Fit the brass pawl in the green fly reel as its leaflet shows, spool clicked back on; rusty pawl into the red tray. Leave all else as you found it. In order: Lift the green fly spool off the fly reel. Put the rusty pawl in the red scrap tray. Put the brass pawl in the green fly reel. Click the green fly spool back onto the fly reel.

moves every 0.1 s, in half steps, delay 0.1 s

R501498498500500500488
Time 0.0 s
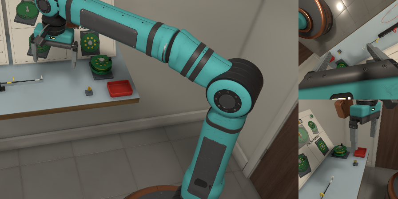C545 R459703479500600500400500507110

R508498510500498500500
R518496528500494500488
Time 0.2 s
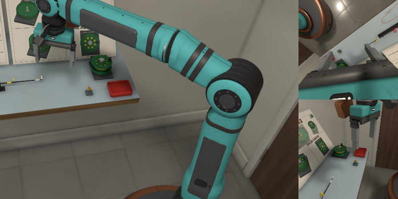C545 R459703479500600500400500507098

R535496557500490500500
R550496586500488500489
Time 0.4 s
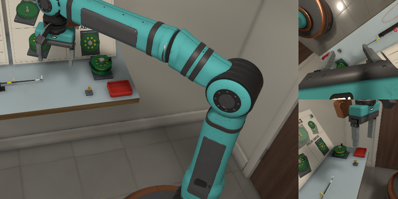C545 R460703481500600500400500505086

R563498607500486500500
R567498619502484501488
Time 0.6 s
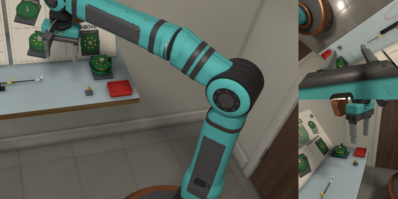C545 R464703488500600499400500502075

R571498624502484501500
R571498624502482501488
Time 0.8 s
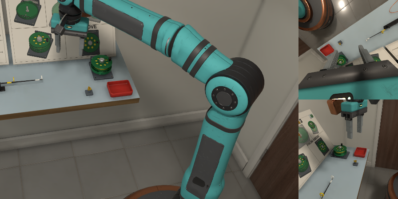C545 R469703497500600499400500497063

R573502625503482499500
R571510624503482499488
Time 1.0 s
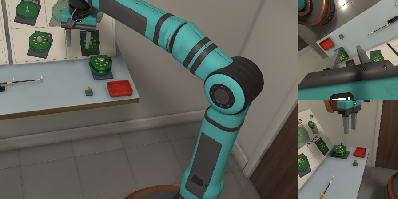C545 R475703507499600499400499493051

R570524622503482499500
R566540617501482498488
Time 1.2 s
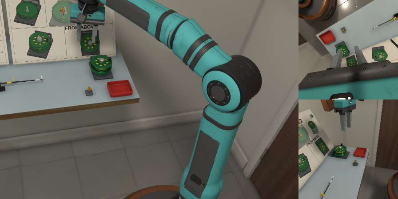C545 R480704517500600500401499488039

R562560609501482498500
R554582595501484498500
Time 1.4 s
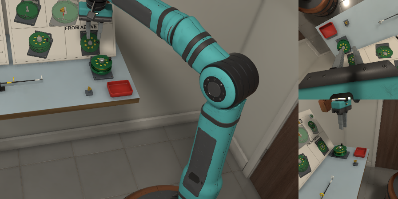C545 R486707526500600500401500483027

R542602576503484499500
R531614552502484501500
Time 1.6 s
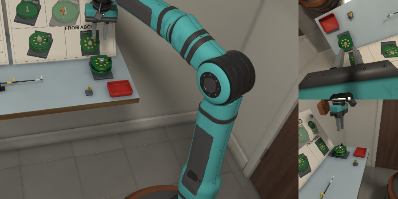C545 R490714534500600499402500479027

R519604530502484501500
R512584515502486501500
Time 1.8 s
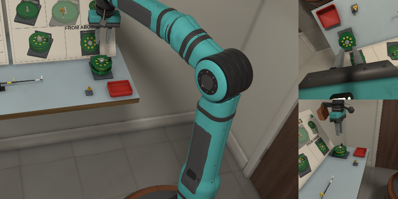C545 R492723538500600500403500474027

R507554504
R503526499503494499500
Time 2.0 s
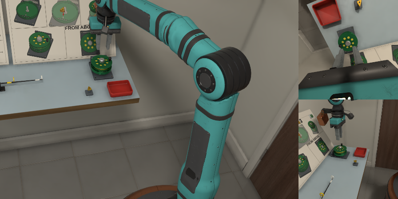C545 R493730539500600500404500471027

hold
R501500498500498500500
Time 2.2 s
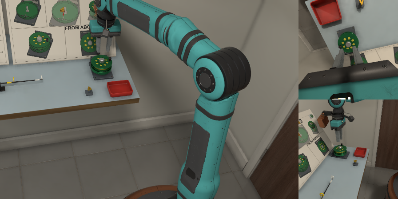C545 R493732539500600500405500469027

hold
hold
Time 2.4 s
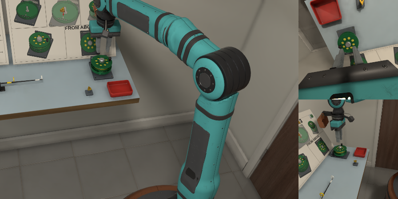C545 R493732539500600500405500469027

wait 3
R502494497
hold
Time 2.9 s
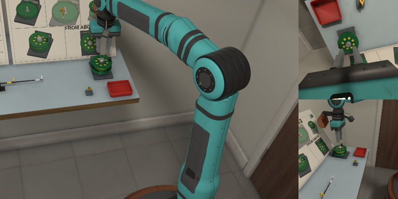C545 R493732539500600500405500469027

hold
hold
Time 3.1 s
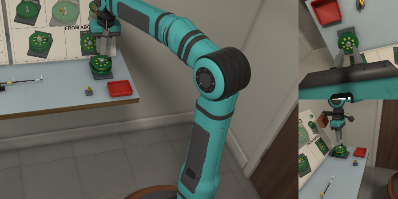C545 R493732539500600500405500469027

R502500497
R503514499500498500500
R503534499500496500500
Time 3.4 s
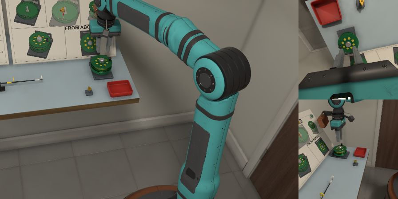C545 R493732539500600500405500469027

R502552501
R501562498
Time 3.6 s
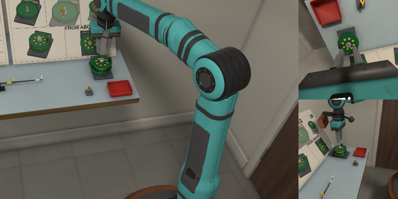C545 R493734539500600500405500468027

R501554498
R502544497
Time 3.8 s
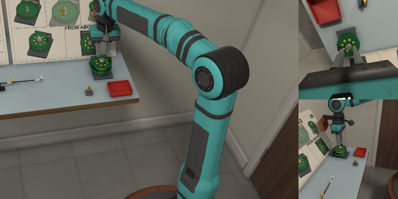C545 R493739540500600500406500467027

R501528498
hold
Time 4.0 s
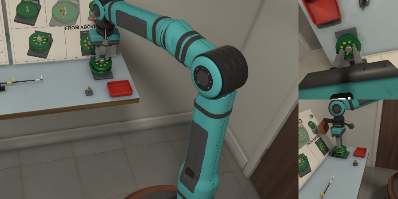C545 R493743539500600500406500467027

hold
hold
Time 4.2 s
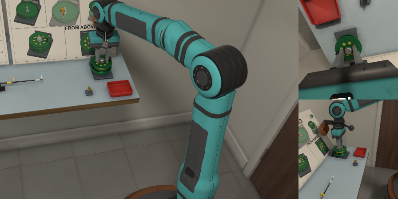C545 R493745539500600500406500467027

R501498498500500500473
hold
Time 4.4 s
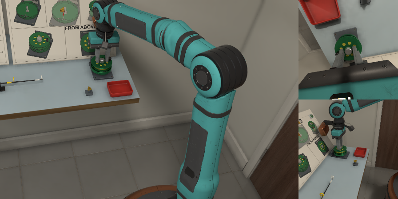C545 R493745539500600500406500467027

hold
hold
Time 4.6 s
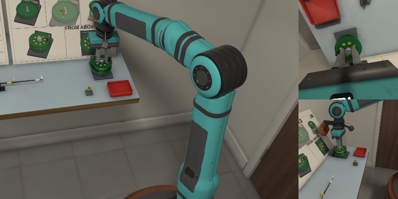C545 R493745539500600500406500467021

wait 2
R503482499
R503466499
R504446498
